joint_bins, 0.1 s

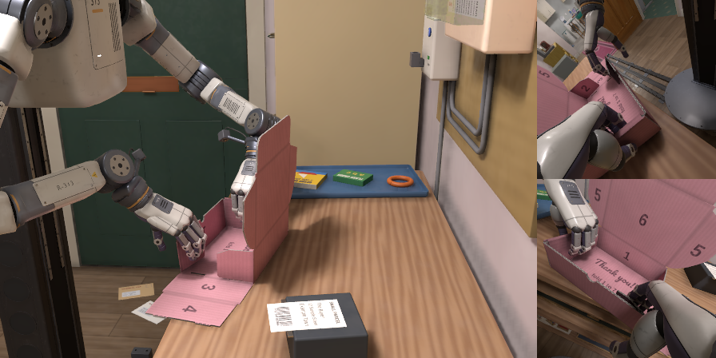R joints -16 36 -54 129 -23 -63 76, 263 -71 815, 0 26 -97, 100 -3 -1, 60, tips 15 10 125, 21 84 125, 4 84 125, -12 84 122, -28 86 109. L joints 31 42 -64 101 76 -63 -64, 378 117 805, 3 6 -100, 29 96 7, 3, tips 17 -37 124, 21 -55 124, 5 -55 123, -12 -54 120, -27 -56 109. Torso joints 795. Base. Camera 564 -1086 1331, -10 94 -34, 99 10 -2

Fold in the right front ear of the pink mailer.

126 138 134 130 134 134 131 156 128 128 128 128 128 128 128 128 128 128 128 128 128 128 128 128 128 128 128 128 128 128 0 128 128 128 128 128 128 128 128 128 128 128 128 128 128 128 128 128 128 128
